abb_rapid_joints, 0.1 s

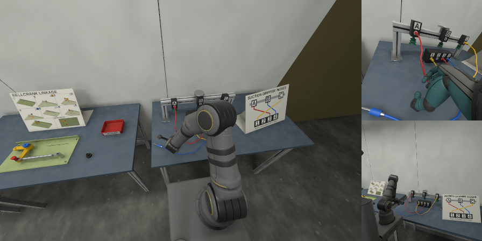R joints 0 34 29 131 57 -44 8, 462 141 100, 32 35 -88, 73 -69 -1, 15, tips 14 20 90, 14 59 92, 5 37 62. Torso joints 593. Base. Head -9 49. Camera 17 147 783, 65 -10 -75, -15 -99 0
MoveAbsJ [0.4,34.0,29.0,131.2,57.4,-43.6,8.1], vmax, fine, tool0;
g_MoveTo 15.2;
Set_thumb [14.2,20.0,90.4];
Set_index [14.0,58.9,91.6];
Set_middle [5.2,36.8,61.9];
Set_torso [593.0];
Set_base [0.0,0.0,0.0];
Set_head [-8.6,48.7];

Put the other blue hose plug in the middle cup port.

MoveAbsJ [-0.6,43.4,30.1,130.4,42.9,-49.3,15.6], vmax, fine, tool0;
Set_thumb [13.8,19.5,90.7];
Set_index [14.0,59.0,91.5];
Set_middle [5.2,36.9,62.0];
Set_base [0.2,0.0,0.0];
